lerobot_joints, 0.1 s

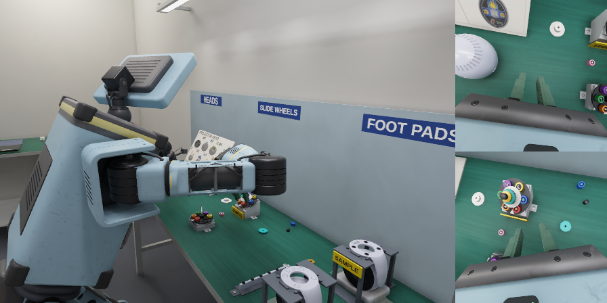R joints 118 33 -99 113 -121 67 66, 539 -76 117, 48 18 -86, 36 -93 0, 34. L joints 80 64 -64 136 -131 81 60, 452 247 94, 49 -8 -87, -16 -99 0, 23. Torso joints 409. Base. Camera -130 -927 578, 56 79 -24, 82 -57 1
{"right_j1.pos": 117.7, "right_j2.pos": 32.9, "right_j3.pos": -99.4, "right_j4.pos": 112.9, "right_j5.pos": -120.6, "right_j6.pos": 67.4, "right_j7.pos": 66.5, "right_grip.pos": 31, "left_j1.pos": 79.9, "left_j2.pos": 63.5, "left_j3.pos": -63.6, "left_j4.pos": 136.4, "left_j5.pos": -131.4, "left_j6.pos": 80.6, "left_j7.pos": 59.5, "left_grip.pos": 21, "t1.pos": 408.9, "forward.pos": 0.0, "left.pos": 0.0, "turn_left.pos": 0.0}

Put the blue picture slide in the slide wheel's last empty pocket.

{"right_j1.pos": 117.0, "right_j2.pos": 37.0, "right_j3.pos": -100.5, "right_j4.pos": 109.0, "right_j5.pos": -123.0, "right_j6.pos": 62.0, "right_j7.pos": 62.5, "right_grip.pos": 31, "left_j1.pos": 79.6, "left_j2.pos": 63.5, "left_j3.pos": -63.8, "left_j4.pos": 136.2, "left_j5.pos": -131.7, "left_j6.pos": 80.4, "left_j7.pos": 59.5, "left_grip.pos": 21, "t1.pos": 410.7, "forward.pos": 0.0, "left.pos": 0.0, "turn_left.pos": 0.0}
